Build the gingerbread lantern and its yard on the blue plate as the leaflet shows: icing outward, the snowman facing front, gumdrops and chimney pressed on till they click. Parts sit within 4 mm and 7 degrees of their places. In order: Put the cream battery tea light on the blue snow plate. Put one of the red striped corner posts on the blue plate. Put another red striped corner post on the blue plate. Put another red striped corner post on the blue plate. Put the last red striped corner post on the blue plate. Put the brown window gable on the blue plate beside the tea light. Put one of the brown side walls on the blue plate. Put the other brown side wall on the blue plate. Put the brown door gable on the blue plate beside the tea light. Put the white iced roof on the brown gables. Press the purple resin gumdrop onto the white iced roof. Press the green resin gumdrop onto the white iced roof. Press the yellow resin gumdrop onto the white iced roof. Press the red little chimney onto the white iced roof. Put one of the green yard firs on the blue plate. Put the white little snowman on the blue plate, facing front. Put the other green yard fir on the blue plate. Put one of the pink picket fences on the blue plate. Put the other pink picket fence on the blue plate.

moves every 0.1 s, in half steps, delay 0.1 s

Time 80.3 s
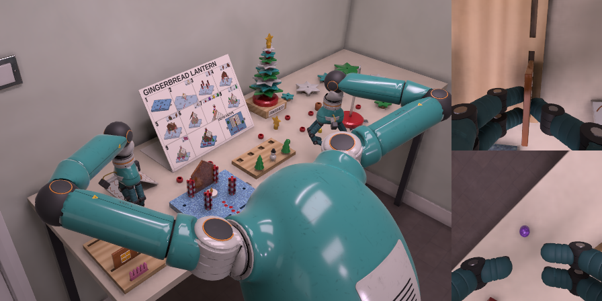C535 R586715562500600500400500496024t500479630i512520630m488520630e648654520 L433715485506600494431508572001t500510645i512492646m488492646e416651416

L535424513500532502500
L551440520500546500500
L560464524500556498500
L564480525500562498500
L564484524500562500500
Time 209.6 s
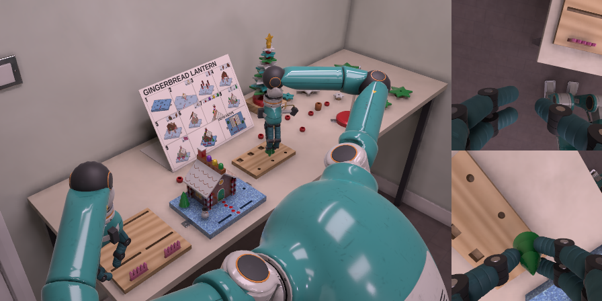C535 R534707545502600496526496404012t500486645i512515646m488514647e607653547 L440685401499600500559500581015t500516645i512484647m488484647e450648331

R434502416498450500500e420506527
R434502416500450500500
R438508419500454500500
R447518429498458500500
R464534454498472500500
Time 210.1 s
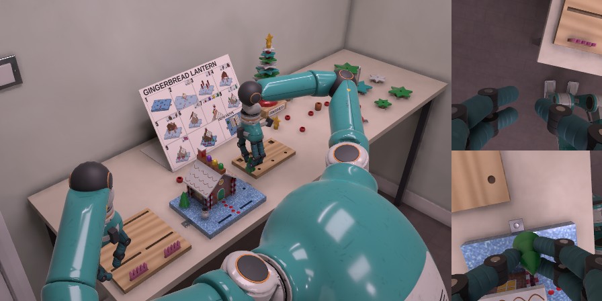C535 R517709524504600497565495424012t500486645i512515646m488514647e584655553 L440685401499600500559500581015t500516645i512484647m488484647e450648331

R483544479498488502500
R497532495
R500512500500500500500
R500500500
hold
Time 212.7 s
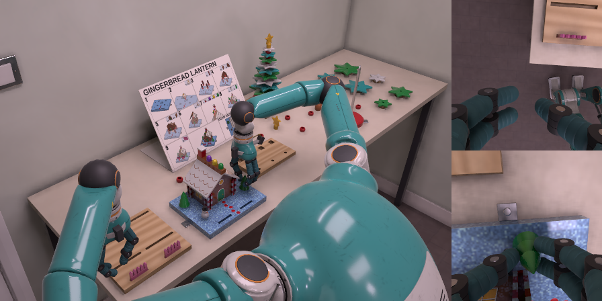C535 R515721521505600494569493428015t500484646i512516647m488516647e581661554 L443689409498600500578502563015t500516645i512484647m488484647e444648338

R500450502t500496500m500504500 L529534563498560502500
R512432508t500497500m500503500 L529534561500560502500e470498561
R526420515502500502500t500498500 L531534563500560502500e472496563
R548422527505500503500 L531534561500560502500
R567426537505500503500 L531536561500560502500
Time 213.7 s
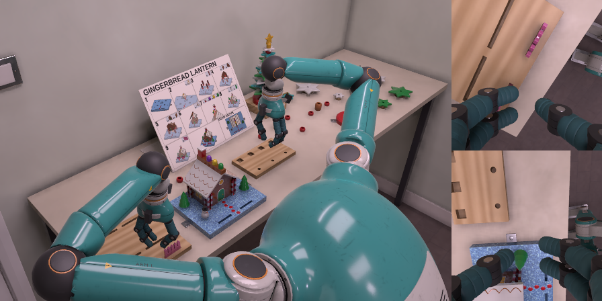C535 R536688533500600499569499428023t500479645i512519646m488520647e607649546 L459708442495600502590505457015t500516645i512484647m488484647e431652375

R507492505 L526538556502554502500e495522564
L518542537502536502500e497522544
R500502500500500500500 L508542517500518502500
L503528505
L500508502502502500500
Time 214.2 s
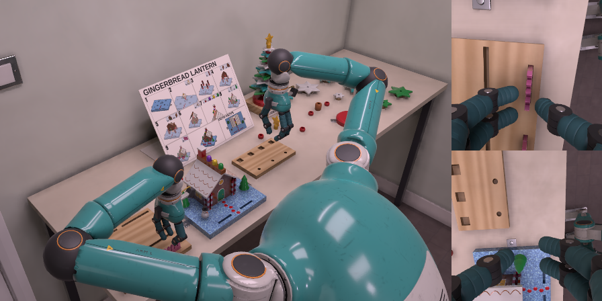C535 R538686534500600500569500428023t500479645i512519646m488520647e608649546 L464718453495600504570507429015t500516645i512484647m488484647e429657386

L500500500
hold
L500502500
L500516500
L502530498
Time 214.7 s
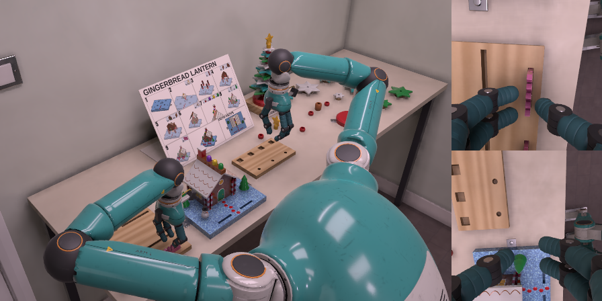C535 R538686534500600500569500428023t500479645i512519646m488520647e608649546 L464719453495600505569507428015t500516645i512484647m488484647e429658386

L502534498
L500530500
L500518500
L500506500
hold
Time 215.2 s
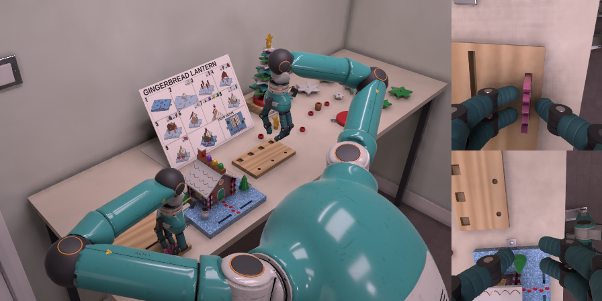C535 R538686534500600500569500428023t500479645i512519646m488520647e608649546 L464726452495600505569507428015t500516645i512484647m488484647e429662386

Lt500496500i500504500m500504500
Li500505500m500505500
Lt500496500i500505500m500505500
Lt500496500i500505500m500505500
Lt500496500i500505500m500505500
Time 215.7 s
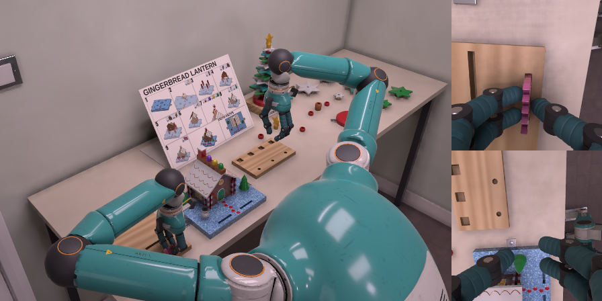C535 R538686534500600500569500428023t500479645i512519646m488520647e608649546 L464726452495600505569507428005t500512645i512489647m488489647e429662386

Lt500496500i500505500m500505500
Lt500497499i500503499m500502499
Lt500491495i500507496m500507496
Lt500485492i500511494m500511494
Lt500484491i500513494m500513494
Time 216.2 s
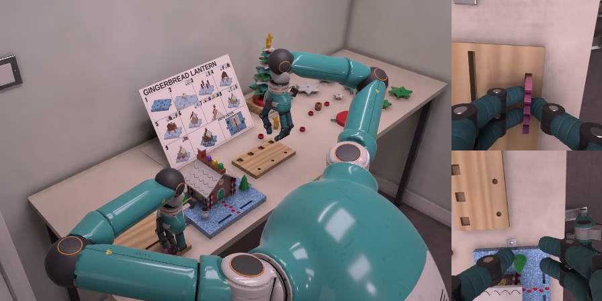C535 R538686534500600500569500428023t500479645i512519646m488520647e608649546 L464726452495600505569507428001t500510645i512492646m488492646e429662386

Lt500484492
R500496500 L500496500
R500474500 L500474500t500485493
R500452500 L505448503
R500442500 L520428518
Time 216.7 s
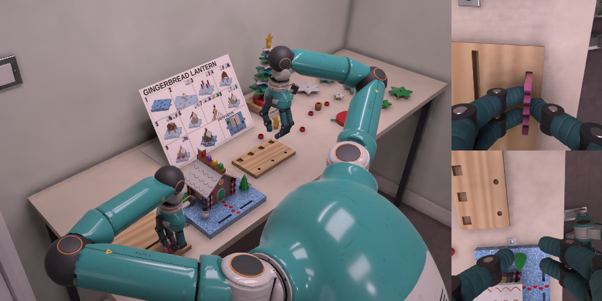C535 R538680534500600500569500428023t500479645i512519646m488520647e607649546 L464720453495600505569507428001t500509645i512492646m488492646e429659386

R500448500 L540426537e515456552
R500468500 L560440555498500502500e524458585
L573462565e529472600
L580472571e538474604
L580474571502498502500
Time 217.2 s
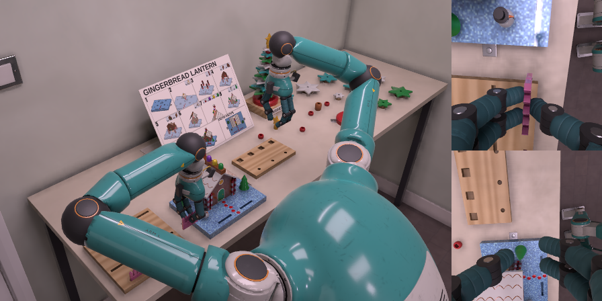C535 R538673534500600500569500428023t500479645i512519646m488520647e603648547 L480706467494600505569508428001t500509645i512492646m488492646e436650408

L580476571
L580476571
L580476571
L580476571502500502500
L580482571e579480574
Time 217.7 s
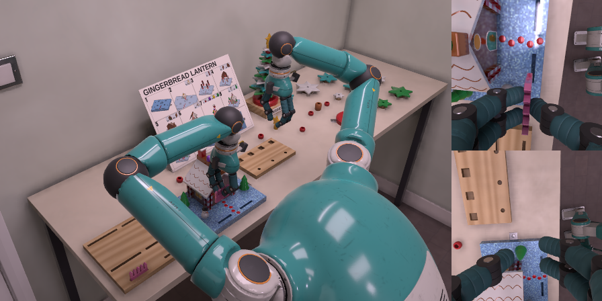C535 R538673534500600500569500428023t500479645i512519646m488520647e603648547 L501700487493600505570509429001t500509645i512492646m488492646e452645432

L577494568502500502500
L560524555
L541552539
L521572520
L510578508
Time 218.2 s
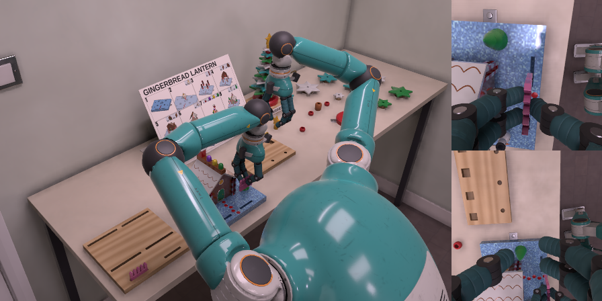C535 R538673534500600500569500428023t500479645i512519646m488520647e603648547 L516708499492600506570510429001t500509645i512492646m488492646e466648445

L502570502
L500558500
L498532500
hold
L500500500
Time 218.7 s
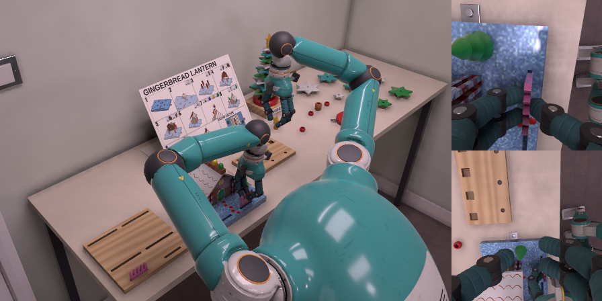C535 R538673534500600500569500428023t500479645i512519646m488520647e603648547 L516720500493600506570510429001t500509645i512492646m488492646e465655447

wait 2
L498504500498502498500
L496508501497502495500
L498510500497500495500
L498510502
L500510502
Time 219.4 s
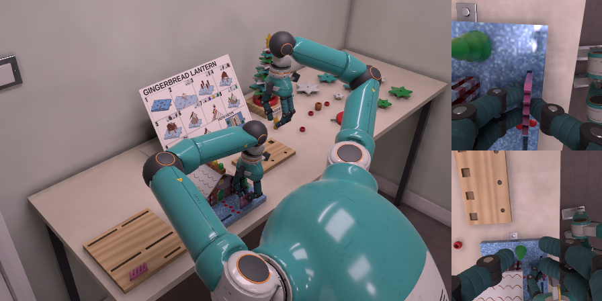C535 R538673534500600500569500428023t500479645i512519646m488520647e603648547 L516722500495600505570507429001t500509645i512492646m488492646e464657446

L500510500
L500510498
L500510500
L500510500
L500510500
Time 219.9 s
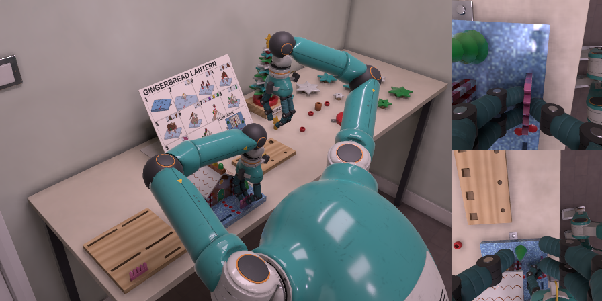C535 R538673534500600500569500428023t500479645i512519646m488520647e603648547 L516724500495600504570506429001t500509645i512492646m488492646e464659447

L500510500
L500510500
hold
L500500500
hold
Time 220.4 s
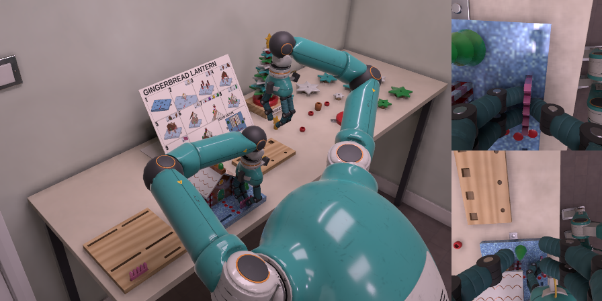C535 R538673534500600500569500428023t500479645i512519646m488520647e603648547 L516726500495600505570506429000t500509645i512492646m488492646e464659447

hold
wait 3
Lt500490496i500508497m500508497
L500500500t500498499i500502499m500502499
Lt500501500i500499500m500499500
Lt500502500i500498500m500498500
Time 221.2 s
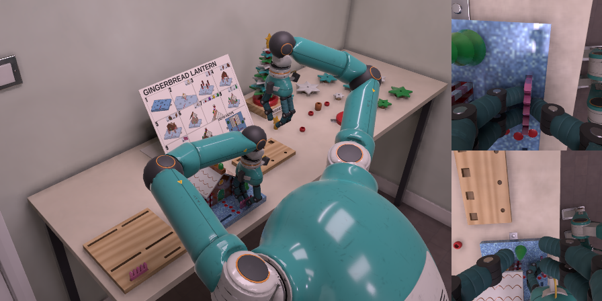C535 R538673534500600500569500428023t500479645i512519646m488520647e603648547 L515726500495600504570506429004t500511645i512490647m488490647e464659447

Lt500503500i500497500m500497500
Lt500503500i500496500m500496500
Lt500503500
Li500497500m500497500
hold
Lt500501500
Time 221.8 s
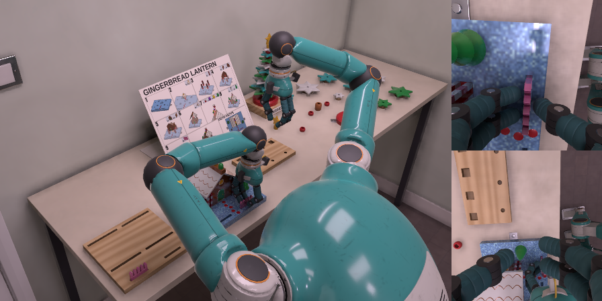C535 R538673534500600500569500428023t500479645i512519646m488520647e603648547 L515726500495600504570506429013t500515645i512486647m488485647e464659447

L500498500
L500496500
L500486500
L500464500
L500440500t500502500i500498500m500498500
L500416500
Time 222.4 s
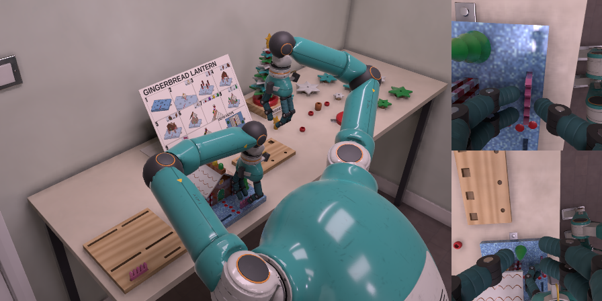C535 R538673534500600500569500428023t500479645i512519646m488520647e603648547 L515719500495600505570506429014t500516645i512485647m488485647e465655446

L499400496
L492394489
L477406476
L450438455
L430476437
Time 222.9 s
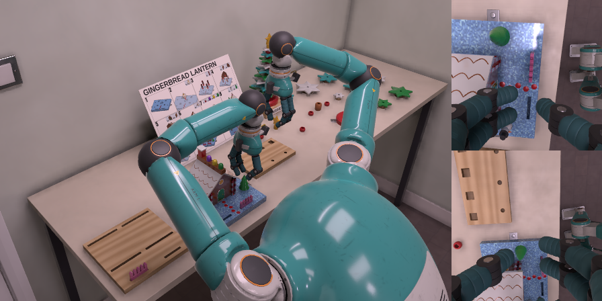C535 R538673534500600500569500428023t500479645i512519646m488520647e603648547 L510695495495600505570507429017t500518645i512483647m488483647e461643439

L420506429e424504428
L419522427e425512422
L421526426e430520418
L421524426e437518413
L419526427
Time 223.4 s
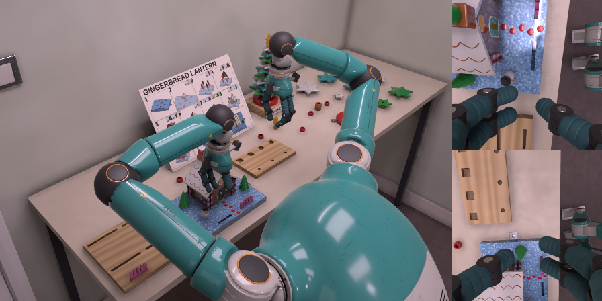C535 R538673534500600500569500428023t500479645i512519646m488520647e603648547 L489699475495600505570507429017t500518645i512483647m488483647e441647418

L419526427
L422526428
L422524428500502500500
L420524429
L419526427e485514389
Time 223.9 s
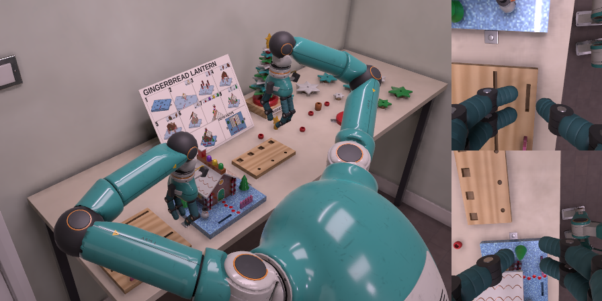C535 R538673534500600500569500428023t500479645i512519646m488520647e604648547 L467706455495600506569507428017t500518645i512483647m488483647e430654389

L422526428
L419526427
L422524428
L430528437
L455538458
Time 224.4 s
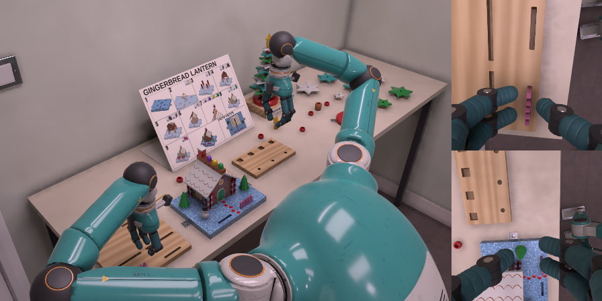C535 R538673534500600500569500428023t500479645i512519646m488520647e603648547 L447713436495600505569507428017t500518645i512483647m488483647e432657361

L478540480
L493524493
L498508498
hold
hold
L500516500500498500500
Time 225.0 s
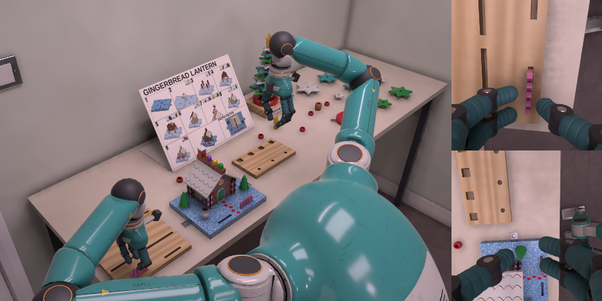C535 R538673534500600500569500428023t500479645i512519646m488520647e603648547 L444719433495600505569507428017t500518645i512483647m488483647e432659358

L502532500e500502498
L502536500e498508500
L500530500e498508498
L500520500e498508500
hold
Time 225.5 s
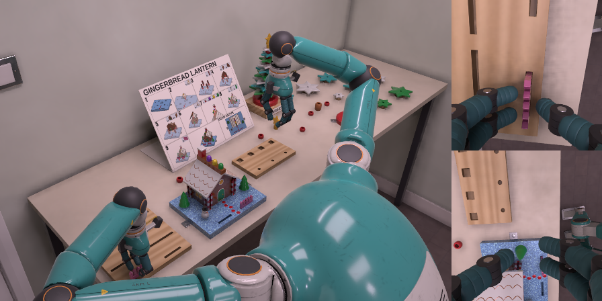C535 R538673534500600500569500428023t500479645i512519646m488520647e603648547 L444726433495600505570507429017t500518645i512483647m488483647e432661358

hold
Lt500497500i500504500m500504500
Lt500496500i500505500m500505500
Lt500496500i500505500m500505500
Lt500496500i500505500m500505500
